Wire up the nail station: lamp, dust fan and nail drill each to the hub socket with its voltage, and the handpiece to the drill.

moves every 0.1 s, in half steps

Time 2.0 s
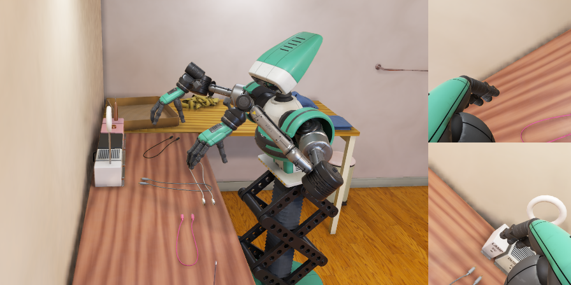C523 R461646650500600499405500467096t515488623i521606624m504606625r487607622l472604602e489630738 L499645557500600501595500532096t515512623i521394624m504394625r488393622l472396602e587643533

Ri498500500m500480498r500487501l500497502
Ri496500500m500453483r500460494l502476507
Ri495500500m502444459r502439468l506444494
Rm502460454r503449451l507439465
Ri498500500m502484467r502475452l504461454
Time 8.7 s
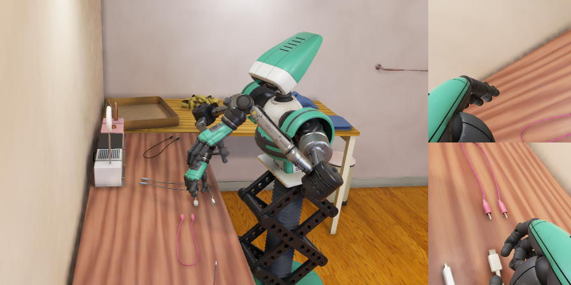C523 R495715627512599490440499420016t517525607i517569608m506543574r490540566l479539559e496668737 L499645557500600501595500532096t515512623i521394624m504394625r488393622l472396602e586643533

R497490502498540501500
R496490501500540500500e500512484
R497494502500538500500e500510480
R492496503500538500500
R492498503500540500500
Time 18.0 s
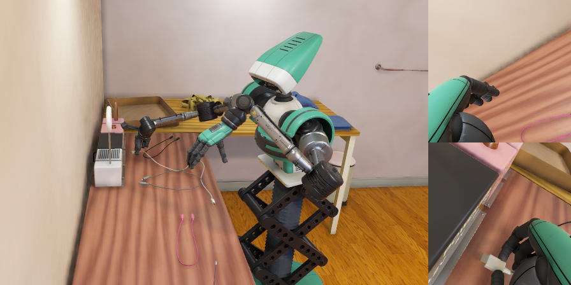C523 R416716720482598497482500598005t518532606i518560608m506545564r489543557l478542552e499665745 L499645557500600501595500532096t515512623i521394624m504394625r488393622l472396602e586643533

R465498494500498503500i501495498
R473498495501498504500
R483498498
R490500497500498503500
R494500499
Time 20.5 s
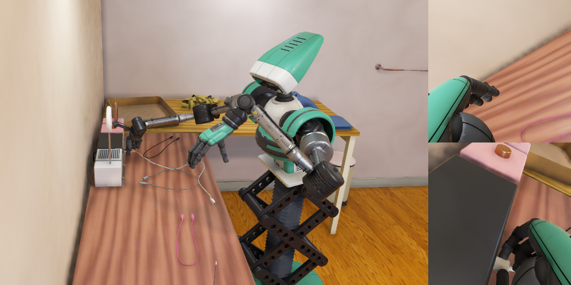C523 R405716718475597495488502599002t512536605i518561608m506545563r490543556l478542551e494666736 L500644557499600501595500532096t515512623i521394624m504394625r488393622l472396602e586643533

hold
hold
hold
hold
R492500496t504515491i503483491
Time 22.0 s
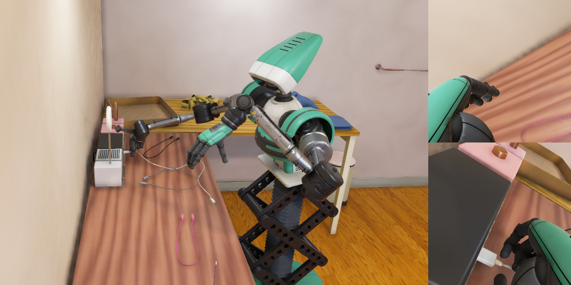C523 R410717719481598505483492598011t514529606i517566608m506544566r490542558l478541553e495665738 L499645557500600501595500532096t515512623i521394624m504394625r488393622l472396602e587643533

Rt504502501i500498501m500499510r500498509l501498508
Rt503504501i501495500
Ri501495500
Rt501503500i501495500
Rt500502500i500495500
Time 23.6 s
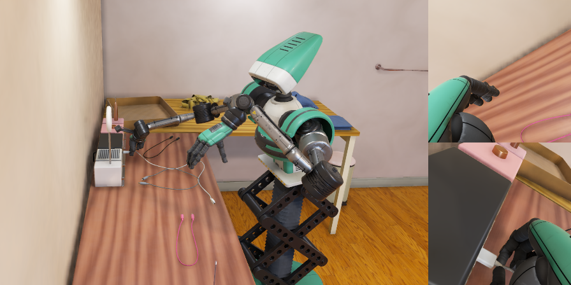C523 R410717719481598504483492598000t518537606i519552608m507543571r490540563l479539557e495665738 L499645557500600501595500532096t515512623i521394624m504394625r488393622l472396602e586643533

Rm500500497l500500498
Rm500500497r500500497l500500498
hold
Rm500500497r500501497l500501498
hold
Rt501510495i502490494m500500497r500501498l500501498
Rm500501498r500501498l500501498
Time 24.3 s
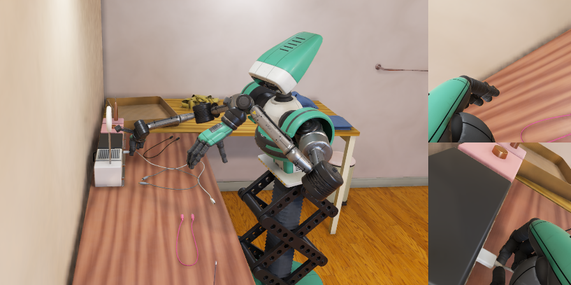C523 R410717719481598504483492598000t518537606i519552608m507543564r490541557l478541552e495665738 L499645557500600501595500532096t515512623i521394624m504394625r488393622l472396602e586643533

R497498500t501511494i502489493
Rm500501499r500501499
Rm500501499r499502499
R496500498
R493500498
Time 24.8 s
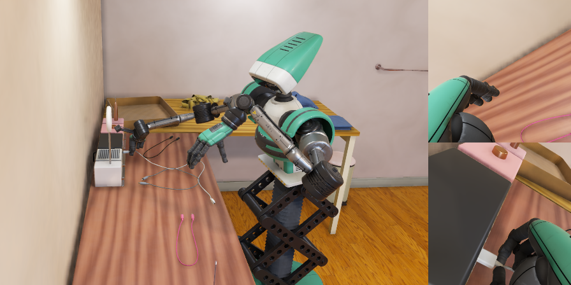C523 R410717719481598504483492598000t518538605i520552608m507545563r490543556l478542551e495665738 L499645557500600501595500532096t515512623i521394624m504394625r488393622l472396602e586643533

R492498496
R489498496500500500500
R488500497
R486500496
R485498494
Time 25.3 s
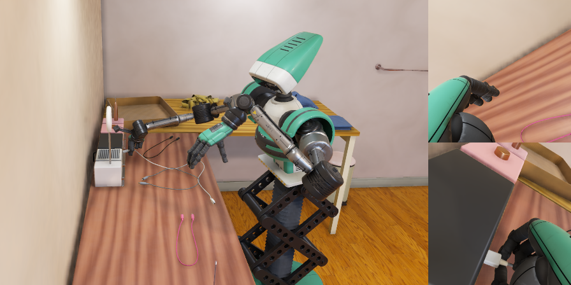C523 R409717719482598504483492598000t517540604i520549607m507545562r489543556l478542551e494665736 L500645557500600501595500532096t515512623i521394624m504394625r488393622l472396602e587643533

R488498494t502509496i501491494
R489496496
R489496496
R490496497t503510495i502490493
hold
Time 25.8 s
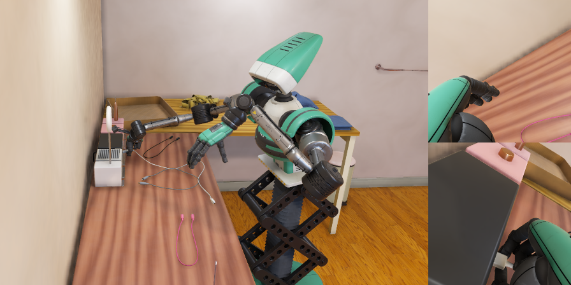C523 R407718718482598504483492598000t516540605i520549607m507545562r489543556l478542551e493665734 L499645557500600501595500532096t515512623i521394624m504394625r488393622l472396602e586643533

Ri502490493
Rt503510495
hold
R500500500t502505497i501496496m500499503r500499502l500499501
R504504502t502495501i499508499m500500506r500499503l501499503
R505504503t501487501i498517500m500498511r501498508l501497506
R505502503t501486501i498516500r500499505l501498507
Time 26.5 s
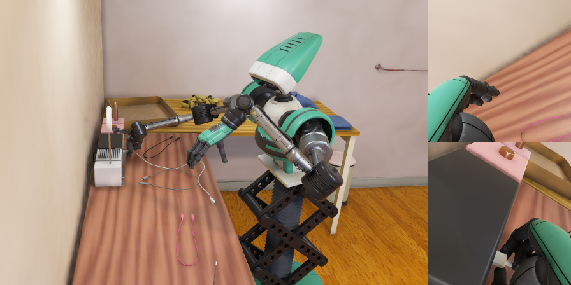C523 R407719718481598504483492598000t517536606i519557607m507544567r490542559l478540554e494666735 L499645557500600501595500532096t515512623i521394624m504394625r488393622l472396602e587643533

R505498503t500489501i498513500m499500508
R505498503t500496500i499507499m499501506r500500502
R505496503i500501500m499501505r500500502l500500501
R504494502t500501500i500498500r500500502
Rr500500502
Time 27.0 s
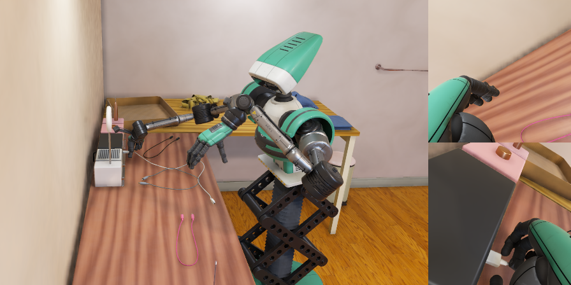C523 R408718719481598504483492598015t517526606i517569608m506544577r490541564l478539559e494665737 L499645557500600501595500532096t515512623i521394624m504394625r488393622l472396602e586643533

Rm500500499
Rr500499501
Rm501500498
hold
R497496500502500499500m500500499
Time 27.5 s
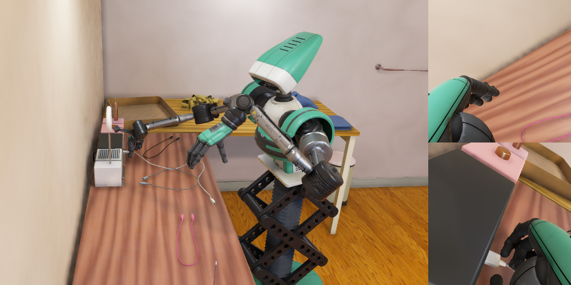C523 R408718719481598504483492598014t517527607i517568608m506544575r490540566l478539559e494665737 L499645557500600501595500532096t515512623i521394624m504394625r488393622l472396602e587643533

R492494499
R489494499
R490494497
R493496498
hold
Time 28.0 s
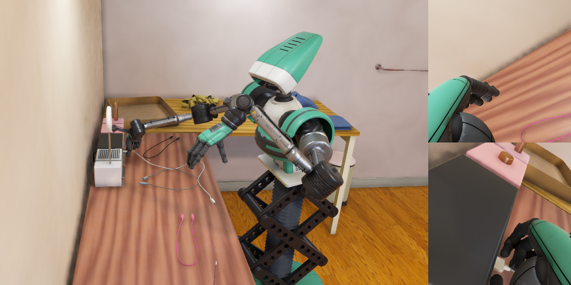C523 R406716718482598505483492598014t517527607i517567608m506543575r490540566l478539559e493665734 L499645557500600501595500532096t515512623i521394624m504394625r488393622l472396602e587643533

hold
Rt500502500i500497500
Rt500505500i500495500
hold
Ri500495500
Ri500495500
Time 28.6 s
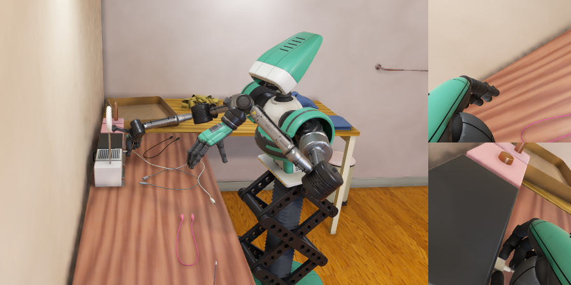C523 R406716718482598505483492598006t517532607i518563608m506543575r490540566l478539559e493665734 L499645557500600501595500532096t515512623i521394624m504394625r488393622l472396602e586643533

Rt500501500i500495500
Rt500498499i500499499
Rt501501498i501497498m500500499r500500499
Rt501505497i501494497m500500497r500500497l501501497
Rt501507497i502492496
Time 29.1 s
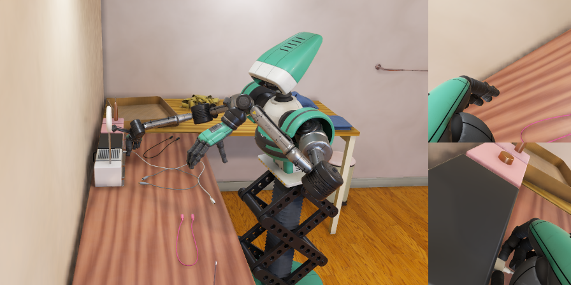C523 R406717718482598505483492598005t518532606i518560607m506543573r490540564l479539558e493665734 L499645557500600501595500532096t515512623i521394624m504394625r488393622l472396602e586643533

Rm500500497r500500497
Rt500508497i501492496m500500497r500500497l501500498
R500498500m500500497l500500498
Ri501491496m500500497r500500497l500500498
Rm500500497r500500497l500500498
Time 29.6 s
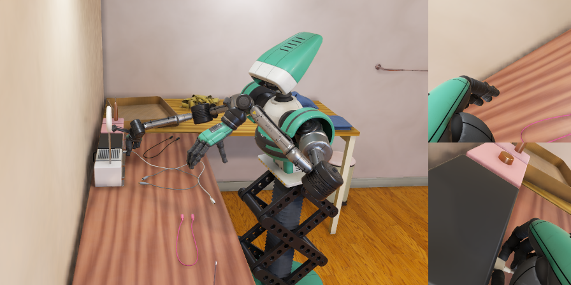C523 R406716718482598505483492598004t518533606i518560607m506543568r490540560l479540554e493665734 L499645557500600501595500532096t515512623i521394624m504394625r488393622l472396602e587643533

hold
Rm500500497r500501497l500501498
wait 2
R500500500500502500500t502515492i503485491m500501499r500502500l500501500
R500500500498504501500t503524484i505477483
R499500498498504501500t504528480i506474479l500501500
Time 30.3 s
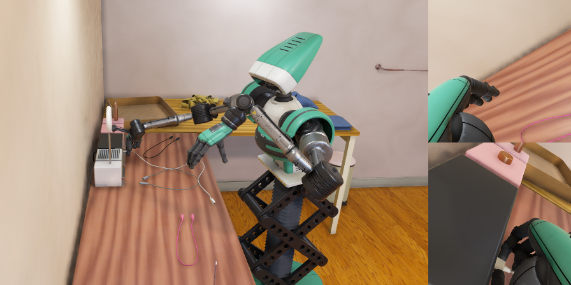C523 R406716718482598505484492598004t518533606i519559607m506544564r490542557l478541552e493665734 L499645557500600501595500532096t515512623i521394624m504394625r488393622l472396602e586643533

R496500498497504502500t504529480i506473479m500501499r499501499l500500499
R495500497498506504500
R493500498498508504500
R492500496498508504500t506528479
R491500495497506505500
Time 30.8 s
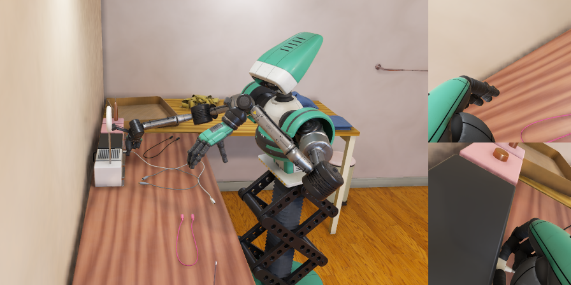C523 R406716718480598504490494599003t516534606i518559607m506545563r489543556l478541551e492665732 L500645557500600501595500532096t515512623i521394624m504394625r488393622l472396602e586643533

R491500495498504504500
R492500496
hold
hold
R497500500500500500500t506525482i506475483m500500499r500500499l500501499
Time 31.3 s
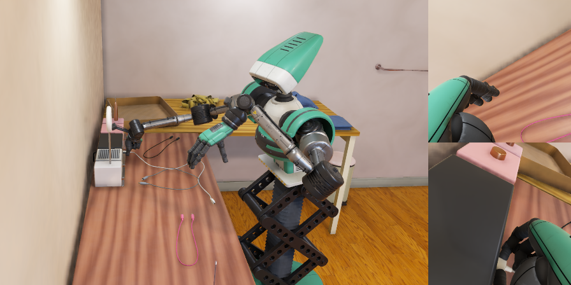C523 R406717717478597503492495600003t515535606i518560607m506545563r489543556l478541551e492665732 L500644557500600501595500532096t515512623i521394624m504394625r488393622l472396602e586643533

R502500503t506521486i505478487m500500498r500501498
R504500502t505517489i504482490m500501498l500501499
R504500502t504513492i503486493
R507500502t502509495i502490496
R507500502t501506497i501493498
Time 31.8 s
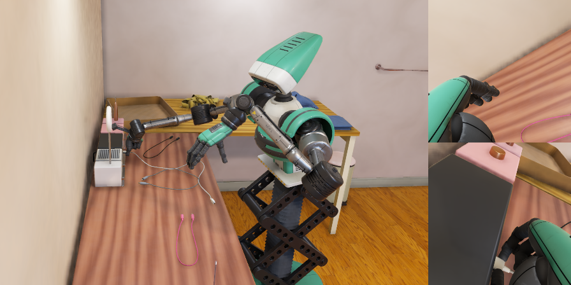C523 R406717717478597503492495600005t519533607i518559608m506546561r490544555l477543550e493666733 L499645557500600501595500532096t515512623i521394624m504394625r488393622l472396602e587643533

Rt499503499i500497499
R505500503t499500500i500500499
Rt499500499i500501499
R504500502t499499499i500501499
Rt499498499i500502499
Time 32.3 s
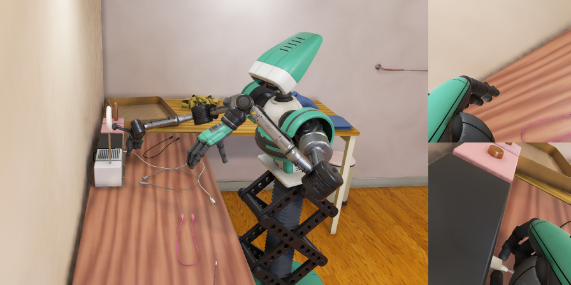C523 R407717718478598503492495600007t518532607i518561608m506546561r490544555l477543550e493666734 L499645557500600501595500532096t515512623i521394624m504394625r488393622l472396602e586643533

Rt499495500i500505500m500499503r500499502l500499501
Rt499495500i499505500m500499505r500498506l501498505
Rt499497500m500497508r500498504l501498506
Rt499500500i500501500m500498507r500498506l501499503
Rt500501500m500499507r500500504l501498503
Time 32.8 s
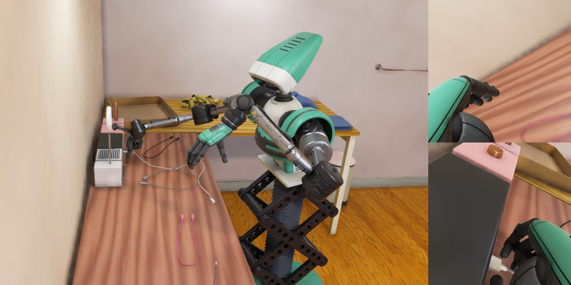C523 R407717718478598503492495600013t517527606i517567608m506543569r490541560l478540555e493666734 L499645557500600501595500532096t515512623i521394624m504394625r488393622l472396602e586643533

R503498500m500500505l501499504
R508498501r500500502
R514498502r500500502
R521494504
R525482506r500500501l500500501
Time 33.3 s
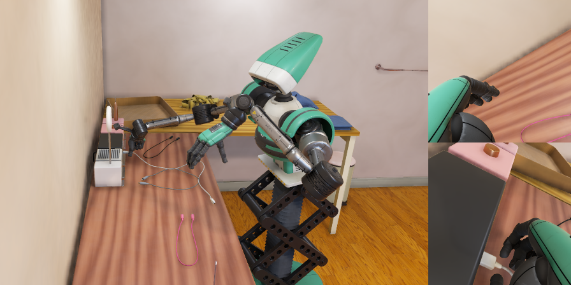C523 R410716718478597503492495600012t517528606i518567608m506543574r490541564l479539559e495666737 L499645557500600501595500532096t515512623i521394624m504394625r488393622l472396602e587643533

R528468503r500499501
R529460492499492498500
R531458475499482498500r500499501
R538464447498472497500e510488525
R546474420498464497500e506492513
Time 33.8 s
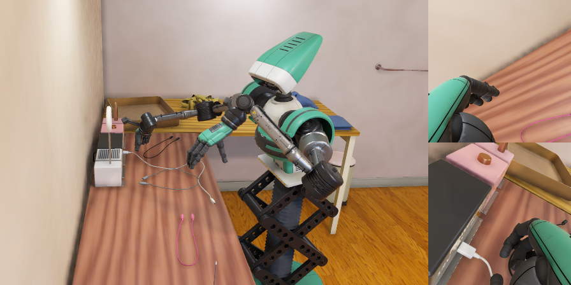C523 R418707713478598500481496598012t517528606i518567608m506543574r490540566l478539560e498664744 L499645557500600501595500532096t515512623i521394624m504394625r488393622l472396602e587643533

R550486405498462497500e501500502
R549498400498460497500
R546508397498460497500
R542514398498460497500
R538522406499460496500
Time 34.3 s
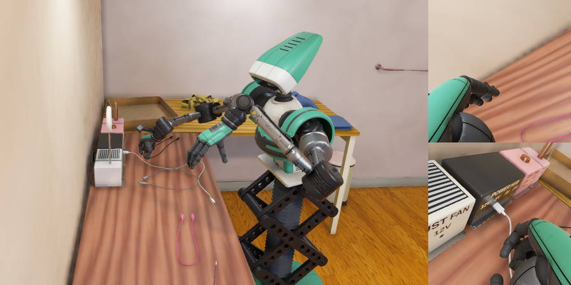C523 R429706690481598492451498587012t517528606i518567608m506543574r490540566l478539560e498667742 L499645557500600501595500532096t515512623i521394624m504394625r488393622l472396602e587643533

R534528420499462496500e498510484
R526534439498464497500
R518534458498468497500
R511530479498476497500
R504518492499486498500
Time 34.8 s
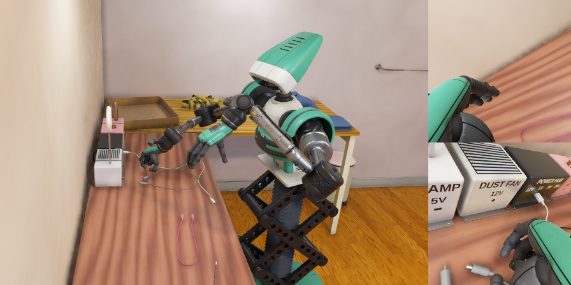C523 R437714672488598486426500567012t517528606i518567608m506543574r490540566l478539560e498669740 L499645557500600501595500532096t515512623i521394624m504394625r488393622l472396602e587643533

R500510500500494500500
hold
hold
hold
R496506498500496500500
R495514497500494500500
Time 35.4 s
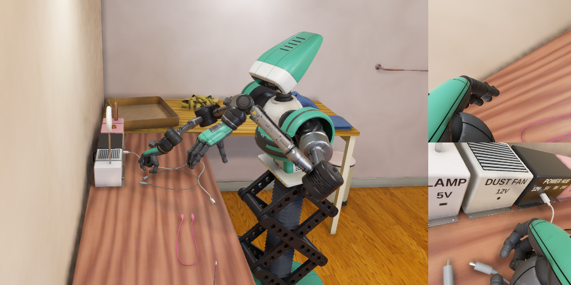C523 R436716672489598486422500563012t517528606i518567608m506543574r490540566l478539560e498669740 L499645557500600501595500532096t515512623i521394624m504394625r488393622l472396602e587643533

R493524495500490500500
R492532496498488501500
R495532497498488501500
R498526501500490500500
R501516502500492500500
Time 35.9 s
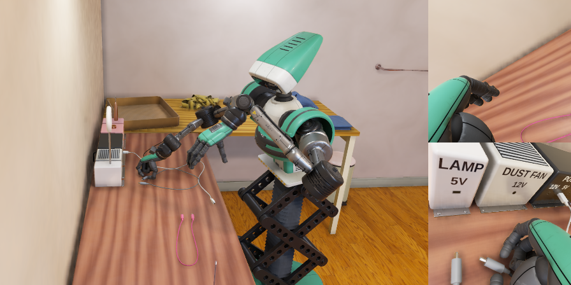C523 R435723671490598484417501556012t517528606i518567608m506543574r490540566l478539560e500671741 L499645557500600501595500532096t515512623i521394624m504394625r488393622l472396602e587643533

R500510500
R500504500500498500500
hold
hold
Rt500503500i500497500
Rt500505500i500495500
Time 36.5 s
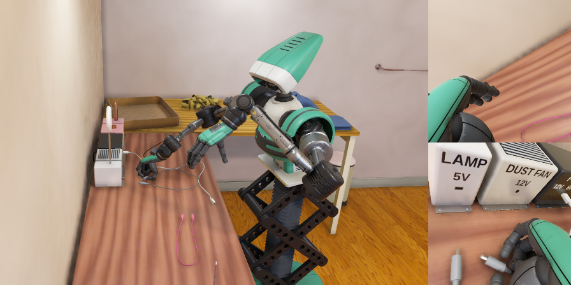C523 R435725671491598484415501553012t517528606i518566608m506543574r490540566l478539560e500671742 L499645557500600501595500532096t515512623i521394624m504394625r488393622l472396602e587643533

hold
Ri500495500
Ri500495500
Rt500501500
Rt500502500i500495500
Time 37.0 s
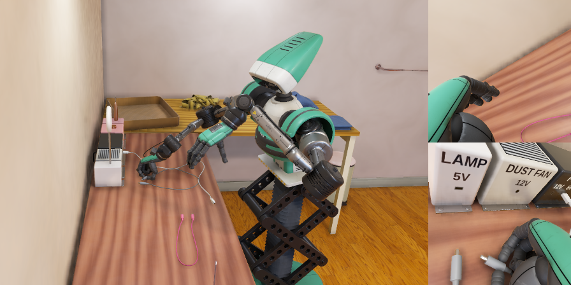C523 R435725671491598484415500553004t517533606i518559607m506543574r490540566l478539560e500671742 L499645557500600501595500532096t515512623i521394624m504394625r488393622l472396602e587643533

Rt500503500i500495500
Ri500498500
Rt500501499i500499499l501500499
R502504499t501503498i501497498m500500498r500500498l501500498
Rt501505497i501495497m500500497r500500497l501500497
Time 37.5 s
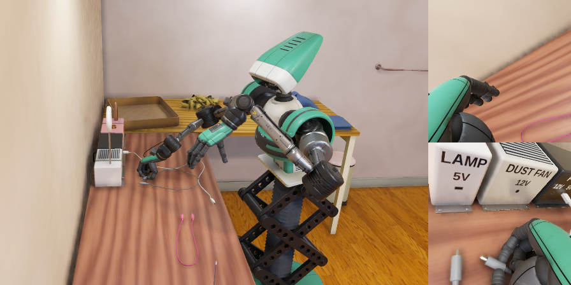C523 R435725671491598484415500553001t518534605i519557607m506543573r490540565l479539558e500671742 L499645557500600501595500532096t515512623i521394624m504394625r488393622l472396602e587643533

Rm500500497
Rt500505498i501494498m500500497r500500497l501500497
Rm500500497r500500497
Rm500500497l500500498
Rm500500497r500500497l500500498
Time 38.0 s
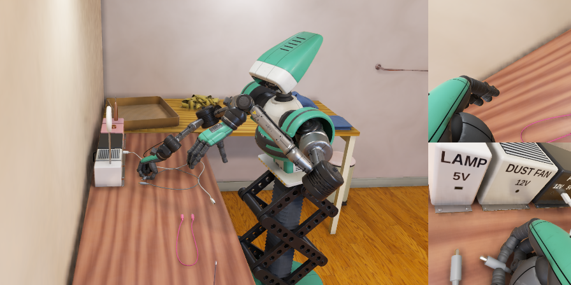C523 R435725671491598484415500553000t518535605i519556607m506543567r490540560l479539555e500671742 L499645557500600501595500532096t515512623i521394624m504394625r488393622l472396602e587643533

hold
Rm500500497r500501497l500501498
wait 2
R502498499t501507497i501493496m500501498r500501499l500501499
R502492499
R500482500t501508497i501492496r500501499l500501499
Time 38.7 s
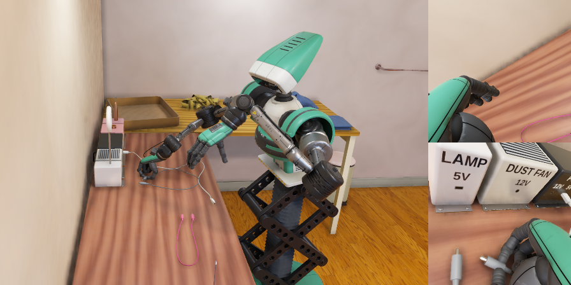C523 R435724671491598484415501553000t518535605i519556607m506544563r490541557l478541552e500671742 L499645557500600501595500532096t515512623i521394624m504394625r488393622l472396602e587643533

R500472500m500501499r499501499l500501499
R498464501499508498500e490486500
R500458503496516495500
R499456506495524494500
R499456508495530491500
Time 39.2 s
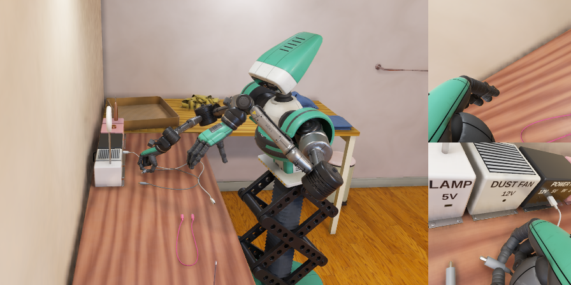C523 R435715672492598483421504562000t518535606i519556607m506545562r490542556l478542551e498668741 L499645557500600501595500532096t515512623i521394624m504394625r488393622l472396602e586643533

R498460514495536491500
R496466521493536491500
R495482529493536491500
R493496536494536492500
R493512539492536493500
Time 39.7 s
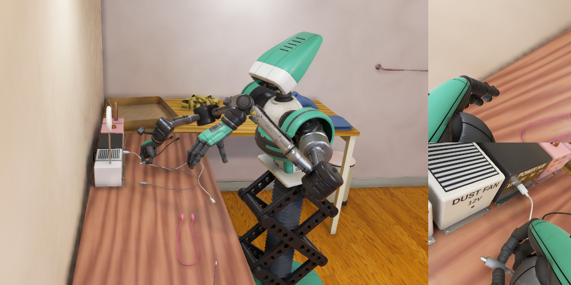C523 R434709678493598479446514583000t518535606i519556607m506545562r490542556l478542551e497668739 L499645557500600501595500532096t515512623i521394624m504394625r488393622l472396602e586643533

R493522536491534495500
R491526530491534495500e504504502
R491526525491534495500
R491520517492532496500
R491518512492528496500
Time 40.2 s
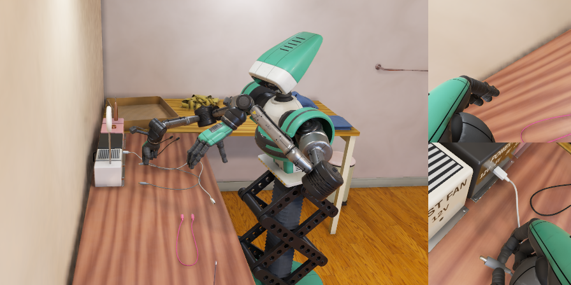C523 R432715685491596473474524594000t518535606i519556607m506545562r490542556l478542551e498670739 L499645557500600501595500532096t515512623i521394624m504394625r488393622l472396602e587643533

R494510505493520498500
R494504502497512500500
R498502501500506500500
R498500501
hold
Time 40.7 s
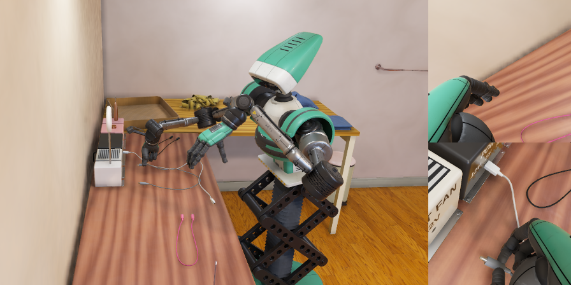C523 R430716686489595472485527595000t518535606i519556607m506545562r490542556l478542551e498671737 L499645557500600501595500532096t515512623i521394624m504394625r488393622l472396602e587643533

R500498500
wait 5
R492498499
R482498496
R467500493500502500500
R458500492
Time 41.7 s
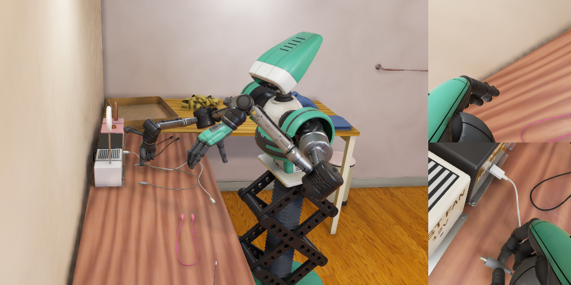C523 R426716685489595472485527595000t518535606i519556607m506545562r490542556l478542551e496671734 L499645557500600501595500532096t515512623i521394624m504394625r488393622l472396602e587643533

R455500492500504500500
R459498494
R468498495
R476498496498502501500
R483498498
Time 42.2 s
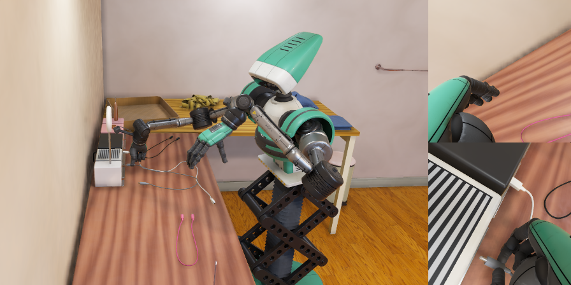C523 R417716683489595472487527595000t518535606i519556607m506545562r490542556l478542551e492668726 L499645557500600501595500532096t515512623i521394624m504394625r488393622l472396602e587643533

R489500499
R492500499
R492498499
R490498497
R492498499
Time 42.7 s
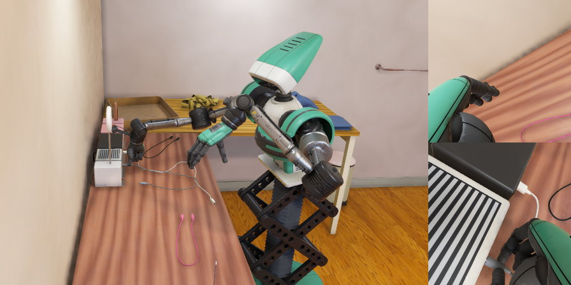C523 R414716683488595471487527595000t518535606i519556607m506545562r490542556l478542551e491668724 L499645557500600501595500532096t515512623i521394624m504394625r488393622l472396602e587643533

R496500498
hold
hold
hold
Rt502515491i503486491m500500502r500501501l501499501
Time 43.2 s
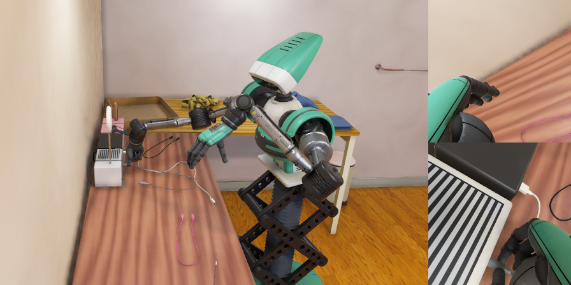C523 R414716683488595471487527595000t517535606i519556607m506545562r490542556l478542551e491667723 L499645557500600501595500532096t515512623i521394624m504394625r488393622l472396602e587643533

R497498500500502500500t504524483i505478483
R494500499501504502500t505528479i507475478m500500501r500501500
R493500498i507474478l500500499
R492500499500504500500m500500499l500501499
R490500497498506501500t505527480r500500499
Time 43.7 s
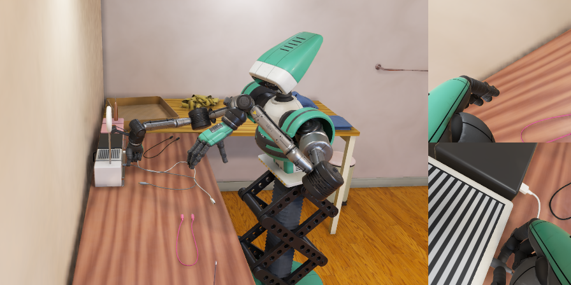C523 R413716682487595472490527596000t517537605i519556607m506545564r490543557l478541551e491667722 L500645557500600501595500532096t515512623i521394624m504394625r488393622l472396602e587643533

R489500499500506503500
R488500497500506503500
R485498497
R483498498498504501500
R485500497498506501500
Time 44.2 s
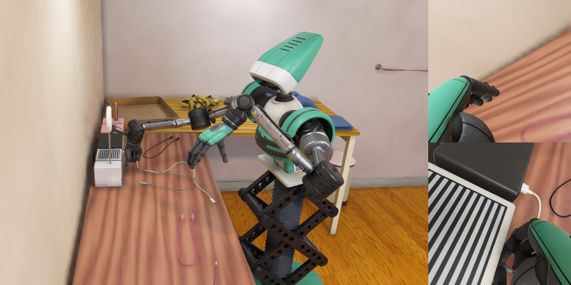C523 R411716682484595472493527596000t516538605i519556608m506545563r490543556l478542551e490667719 L500644557500600501595500532096t515512623i521394624m504394625r488393622l472396602e587643533

R485500497500506503500
hold
hold
hold
R496500498t507523483i506475481m500500499r500501499
R506498501t506520487i505478485l500500499
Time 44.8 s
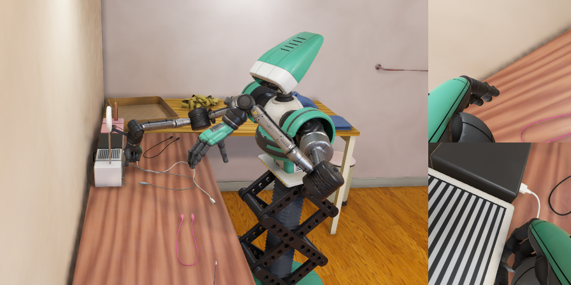C523 R411716682482594473496527596000t514538605i519556608m506545563r490543556l478542551e490667719 L500644557500600501595500532096t515512623i521394624m504394625r488393622l472396602e587643533

R508498501t505516490i504482488m500501498r500501498
R508498501t504512493i503486492l500501499
R510498500t503508496i502490495m500501498r500501498l500501499
R510500500t501505498i501494497m500500499
R508500501t499502499i500498499m500499500r500500501l500499500
